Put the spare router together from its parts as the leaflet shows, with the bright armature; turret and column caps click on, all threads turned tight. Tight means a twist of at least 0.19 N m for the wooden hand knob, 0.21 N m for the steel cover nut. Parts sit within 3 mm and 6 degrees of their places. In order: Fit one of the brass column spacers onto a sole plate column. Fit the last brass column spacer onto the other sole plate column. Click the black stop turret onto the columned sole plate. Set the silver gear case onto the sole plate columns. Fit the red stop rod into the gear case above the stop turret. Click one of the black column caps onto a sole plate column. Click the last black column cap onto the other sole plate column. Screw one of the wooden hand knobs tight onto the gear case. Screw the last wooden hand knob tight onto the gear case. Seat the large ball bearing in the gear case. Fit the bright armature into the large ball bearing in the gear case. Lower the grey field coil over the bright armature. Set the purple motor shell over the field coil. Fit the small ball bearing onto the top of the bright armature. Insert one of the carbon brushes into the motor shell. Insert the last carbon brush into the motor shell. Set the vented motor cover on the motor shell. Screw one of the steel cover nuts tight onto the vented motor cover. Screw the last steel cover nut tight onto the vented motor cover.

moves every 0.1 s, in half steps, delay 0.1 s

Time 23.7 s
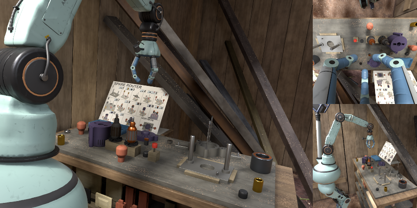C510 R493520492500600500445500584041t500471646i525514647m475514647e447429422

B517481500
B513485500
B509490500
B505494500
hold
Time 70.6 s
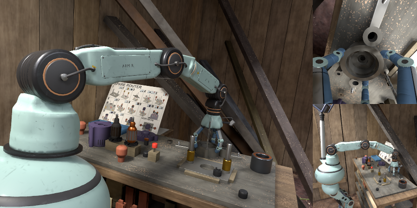C510 R568591512500600500450500414095t500440647i543524647m450530647e507501456

R500456500500496500500
R499442497500488500500
R496432489501472498500
R495432479500456500500m547468483
R491426469500442500500
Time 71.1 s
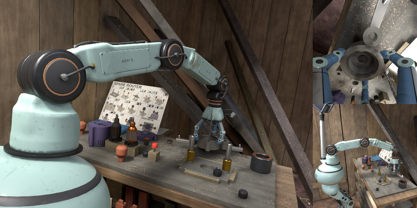C510 R567580511500600500459500409095t500440647i542524647m450530647e505493455

R488424462500434500500
R486420457500430500500
R487422455500430500500
R488424453499430502500
R486424453499430502500
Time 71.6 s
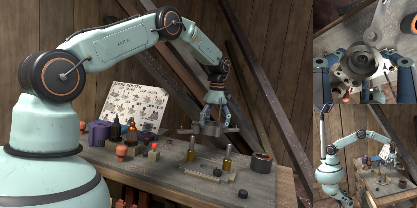C510 R565560501500600501519500402095t500440647i542525647m450530647e501470448

R486424453500428500500m547467483
R485422450498428499500
R485422450497428501500
R487424451499430502500
R485424450499430502500
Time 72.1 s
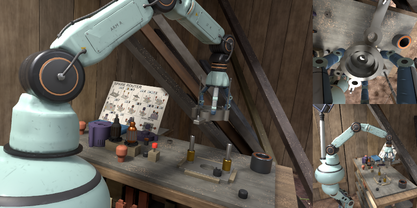C510 R561541488500600500576500434095t500440647i542525647m449529647e494453439

R486428448498430499500
R485436450498436499500
R486452453499444502500
R488480458499452502500
R490508466497458501500
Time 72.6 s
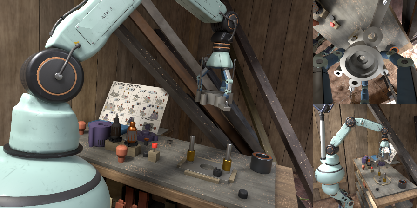C510 R557524475500600501600500490095t500440647i542525647m449529647e486441429

R495536479497454501500
R498558490499446502500
R499576497500438500500
R500580500500432500500
R498576499500436500500i462476485m547467483
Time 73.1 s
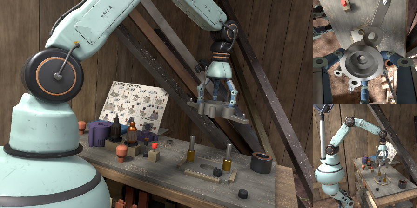C510 R556536469499600500593500537095t500440647i542525647m449529647e487441429

R498568499500444500500
R498554499498454499500
R500542500498466499500
R500530500500482500500
R498524499
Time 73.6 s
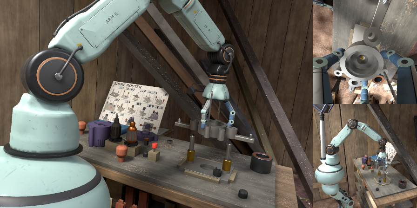C510 R556555469499600499563501578095t500440647i542525647m449529647e492447433

R500510500
hold
hold
R498496499
Ri463477486
hold
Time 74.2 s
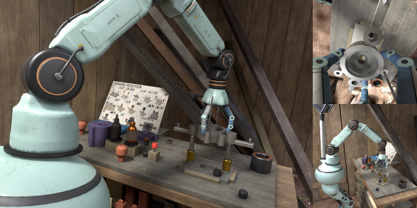C510 R556558469499600500563501578095t500440647i542525647m449529647e493448433

hold
R499496502499498497500
R498498504
R496502503499498497500
R496504503498498499500
R499506502498498499500
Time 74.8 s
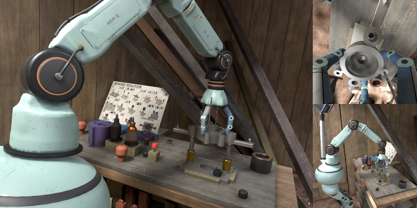C510 R555559470501600499561500579095t500440647i542525647m449529647e492448434

R500508500
R498508499t499539494i464476487
R498506499
hold
hold
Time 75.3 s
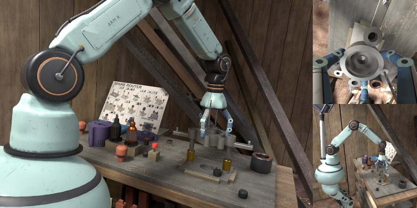C510 R556561470501600499561500579095t500440647i542524647m449529647e493449434

hold
R500500500
R500506500
R500522500
R498536499
R498544499
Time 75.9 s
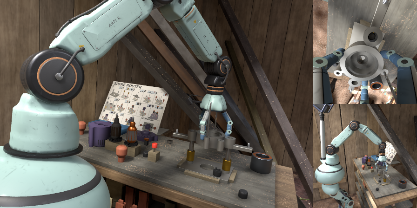C510 R556564470501600499561500579095t500440647i542524647m449529647e494450435

R498542499
R498532499
R498518499t499540493i465477487
hold
hold
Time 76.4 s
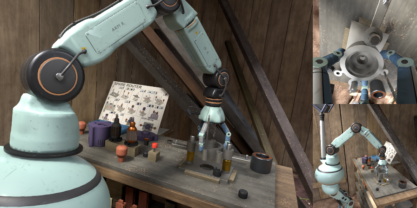C510 R556574470501600499561500579095t500440647i542524647m449529647e498455437

R498502499t499530498i473482493m538475491
Rt500510500i491494499m513490500
Rt500499500i501500500m499500500
Rt500497500i503501500m497501500
Rt500495500i504502500m496502500
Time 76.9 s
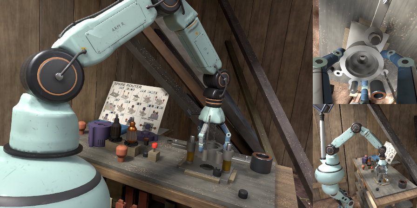C510 R555574470501600499561501579098t500439647i543525647m448530647e498455437

R500500500t500493500i514508500m493504500
Rt500497500i512507500m493504500
Rt500501500m499501500
Rm503499500
hold
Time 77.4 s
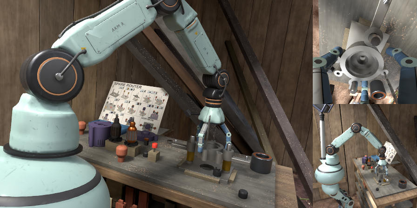C510 R555575470501600499561500579117t500434647i556533647m441534647e498455437

hold
hold
R500488500
R500472500
R500450500
R500430500
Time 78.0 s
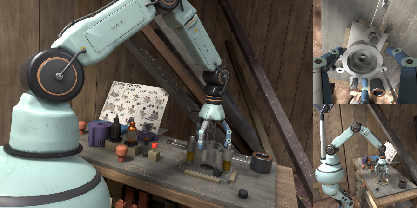C510 R555570470501600499561500579115t500435647i557533647m443533647e497454437

R500418500
R500412500
R500410500
R499414502
R495428502
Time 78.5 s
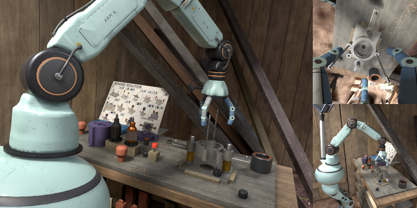C510 R555548470501600499561500579115t500435647i557533647m443533647e489445432

R490446502t500505500i496497500m504497500
R471474508t500511500i491494500m509494500
R450504515t500511500i490494500m510494500
R429530520i490495500m510495500
R418544524502502501500t500504500i490495500m510495500
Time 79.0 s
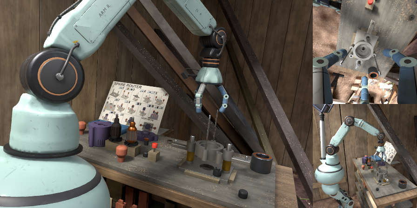C510 R547540472501600499561500579094t500445647i548527647m452527647e482439430

R414554524t500504500i490494500m510494500
R412558523t500506500i490494500m510494500
R414560524t500507500i490494500m510494500
R414560524501500503500t500511500i489494500m511494500
R417564523t500512500i489494500m511494500
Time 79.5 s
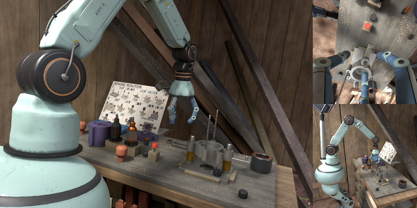C510 R524555478501600499562500579066t500454647i533519647m467519647e474437433

R422566521501502503500t500512500i490494500m510494500
R434566520t500512500i495497500m505497500
R448562514t500506500i498499499m502499499
R470550507t500509497i487492494m513492494
R489532504t500505500i499499500m501499500
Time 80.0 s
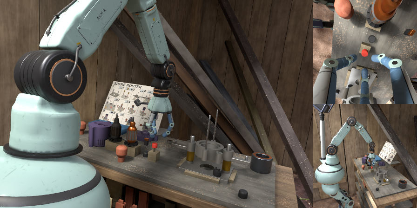C510 R506572482500600499562501578038t500470647i522513646m478513646e471440441

R499516502t500511497i488493495m512493495
Rt500501501i505503502m495503502
Rt500498501i505503502m495503502
hold
hold
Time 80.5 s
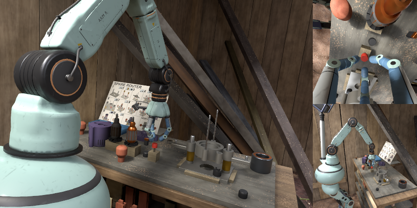C510 R505576483500600499562501578032t500475646i521512646m480512646e472443444

hold
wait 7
R500506500
R501512498
R501522498
R500528500
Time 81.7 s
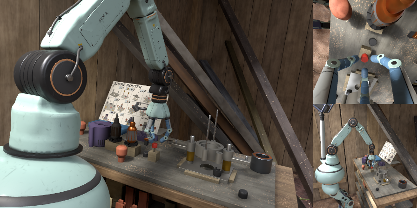C510 R505578482500600499562501578033t500475646i521512647m479512647e473444445

R498526499
R500516500
R500508500
hold
hold
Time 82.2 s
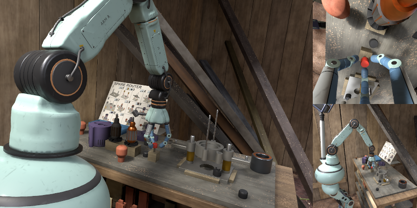C510 R505582482500600499563501578033t500475646i521512647m479512647e475446447

Rt500505500i496498500m504498500
hold
Rt500505500i496498500m504498500
Rt500505500i496497500m504498500
Rt500505500i496497500m504498500
Rt500505500i496497500m504497500
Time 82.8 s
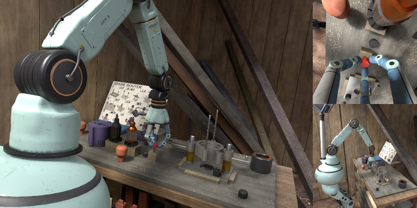C510 R505582482500600499562501578021t500482646i517509647m484510647e475446447

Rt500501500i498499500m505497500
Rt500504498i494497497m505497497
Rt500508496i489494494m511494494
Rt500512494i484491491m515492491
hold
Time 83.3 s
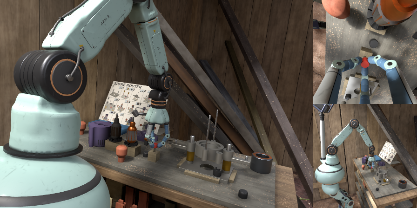C510 R505582482500600499562501578016t500484646i515508646m486508647e475446447

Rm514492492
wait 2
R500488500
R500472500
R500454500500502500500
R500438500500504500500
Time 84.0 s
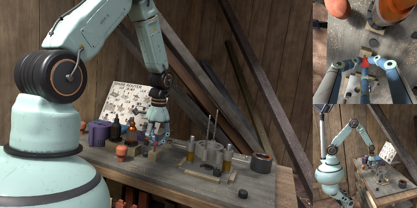C510 R505579482500600499562501578016t500485646i514508646m486508646e474445445

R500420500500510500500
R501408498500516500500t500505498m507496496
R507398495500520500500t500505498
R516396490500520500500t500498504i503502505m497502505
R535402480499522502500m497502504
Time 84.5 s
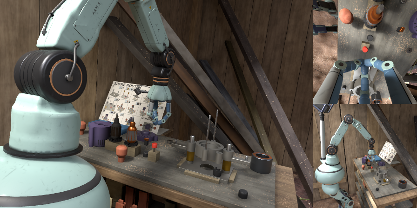C510 R506557482500600500571500571000t500492643i506503642m494503642e466434434

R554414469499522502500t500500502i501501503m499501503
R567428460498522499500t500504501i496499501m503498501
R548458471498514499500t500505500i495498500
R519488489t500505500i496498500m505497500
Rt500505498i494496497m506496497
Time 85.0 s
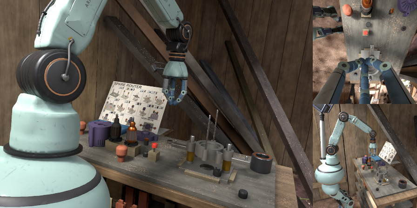C510 R519536474499600500583500556000t500493648i507504648m492504648e464429424

R500500500500500500500t500506497i493496496m507496496
Rt500503498i496497497m504498497
Rt500493499i504502498m495503498
Rt500485499i513507499m487507499
Rt500483500i515508500m486508500
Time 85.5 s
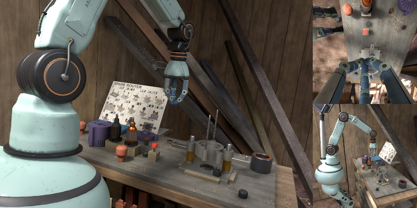C510 R519536474499600500583501556003t500490647i508505646m491505646e464429424

hold
Rt500495500
hold
hold
hold
hold
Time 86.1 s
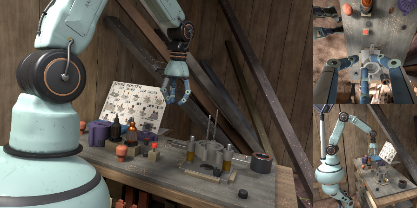C510 R519536474499600500583501556033t500475647i522512647m479512647e464429424

hold
R496494503500502500500
R489490508500506500500
R474500516500512500500
R461518523500518500500
R454542528500524500500
R452564529500528500500
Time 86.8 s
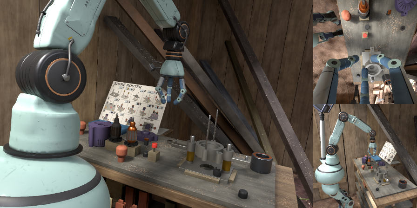C510 R513538478500600500588500547034t500475647i522512647m479512647e462429426

R463582524500530500500
R477594515500532500500
R487598507502532501500
R495598502502530501500
R500584500500526500500
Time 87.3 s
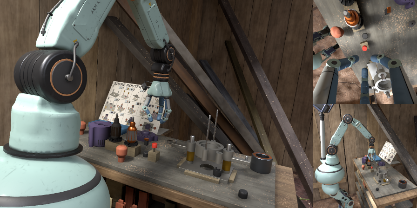C510 R505559482500600499597501522034t500475647i522512647m479512647e467435435

R501568498500522500500
R500546500503514499500
R500528500
R500512500
R501504498500500500500
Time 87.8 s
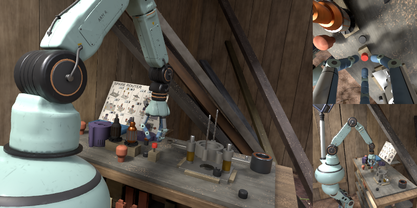C510 R505575482500600500600500506034t500475647i522512647m479512647e472442443

R500500500
R500500500
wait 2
R500512500
R500524500
R499530502500502500500
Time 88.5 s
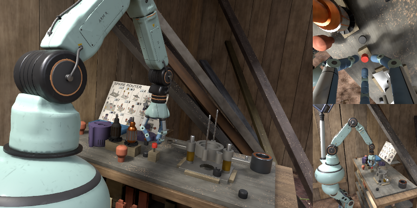C510 R505578482500600500600500506034t500475647i522512647m479512647e473444445

R500528500
R500518500
hold
hold
Rt500505500i495497500m505497500
hold
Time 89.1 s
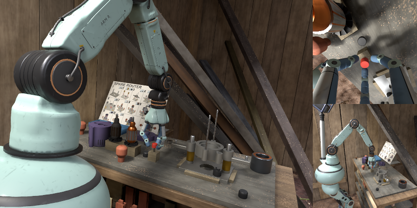C510 R505582482500600500600500505033t500475647i522512647m479512647e475446447

Rt500505500i494497500m505497500
Rt500505500i494497500m505497500
Rt500505500i494497500m505497500
Rt500505500i494497500m505497500
Rt500504498i493496496m506496497
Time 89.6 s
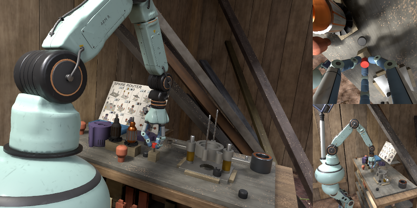C510 R505582482500600500600500505019t500482647i515509648m485509648e475446447

Rt500508495i488493492m512493492
Rt500512493i484490489m516491489
Ri484492491m515492491
hold
hold
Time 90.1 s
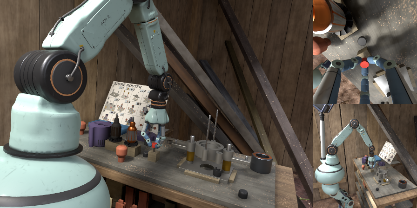C510 R505582482500600500600500505016t500483646i514507647m487508646e475446447

R500494500
R500488500
R500484500
R500482500
R500482500
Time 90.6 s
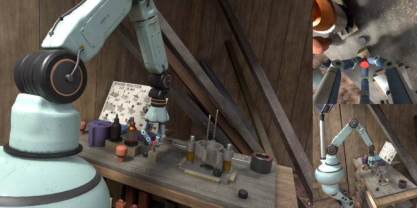C510 R505580482500600500600500505016t500483646i514507647m487508646e474445446

R500486500
R500492500
hold
Rm513491492
hold
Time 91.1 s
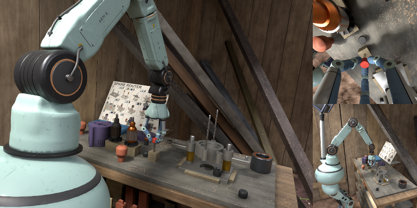C510 R505577482500600500600500505016t500483646i514507647m487508646e473443444

hold
R500488500
R500474500
R500454500
R500434500
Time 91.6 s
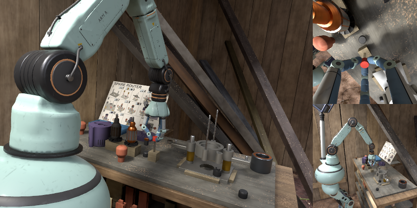C510 R505575483500600500600500505016t500483646i514507647m486508646e472442443

R501414498
R504400497
R516400490
R530404481
R548416471
